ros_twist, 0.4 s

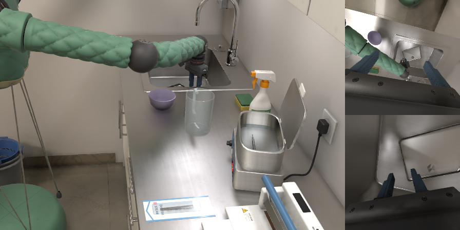R 909 89 856, 0 0 -100, -48 88 -1, 41. L 641 14 1348, 0 0 -100, 0 100 0, 110. Camera 466 -1725 1797, 16 84 -51, 99 -15 5

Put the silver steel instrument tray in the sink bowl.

right_twist: {linear: {x: -0.080, y: 0.002, z: 0.210}, angular: {x: 0.00, y: -0.02, z: 0.00}}
right_gripper: {position: 0.072}
left_twist: {linear: {x: 0.001, y: 0.000, z: 0.000}, angular: {x: 0.00, y: 0.00, z: 0.00}}
left_gripper: {position: 0.110}
